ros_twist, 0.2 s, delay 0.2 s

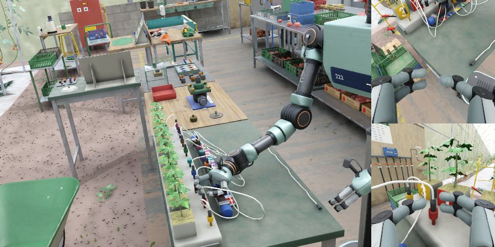R 715 -99 112, 89 45 -4, 45 -89 3, 22, tips 0 -20 130, 12 19 131, -12 19 130. L 429 211 139, 46 -50 -73, -85 -49 -20, 21, tips 0 19 129, 12 -18 130, -12 -18 130. Base. Camera 1147 877 843, -35 -85 -40, -90 43 -12

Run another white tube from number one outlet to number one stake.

right_twist: {linear: {x: -0.168, y: -0.069, z: 0.035}, angular: {x: -0.15, y: 0.09, z: 0.12}}
right_gripper: {position: 0.020}
right_thumb: {thumb_x: 0.000, thumb_y: 0.000, thumb_z: 0.000}
right_index: {index_x: 0.000, index_y: 0.000, index_z: 0.000}
right_middle: {middle_x: 0.000, middle_y: 0.000, middle_z: 0.000}
left_twist: {linear: {x: -0.004, y: -0.001, z: 0.002}, angular: {x: 0.00, y: 0.00, z: 0.00}}
left_gripper: {position: 0.020}
left_thumb: {thumb_x: 0.000, thumb_y: 0.000, thumb_z: 0.000}
left_index: {index_x: 0.000, index_y: 0.000, index_z: 0.000}
left_middle: {middle_x: 0.000, middle_y: 0.000, middle_z: 0.000}
cmd_vel: {linear: {x: 0.000, y: 0.000}, angular: {z: 0.00}}
